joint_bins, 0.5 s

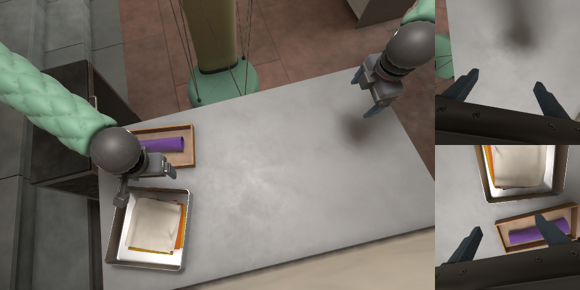R joints 108 46 -120 95 101 -73 55, 835 -305 220, 0 0 -100, -18 -98 0, 94. L joints 105 54 -114 107 -83 77 -44, 749 307 211, -5 1 -100, 100 -7 -5, 98. Torso joints 720. Base. Camera 1028 -109 830, -36 -2 -93, 21 97 -10

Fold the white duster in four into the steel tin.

139 127 127 164 126 129 149 248 136 140 129 151 121 130 138 251 127 128 128 128
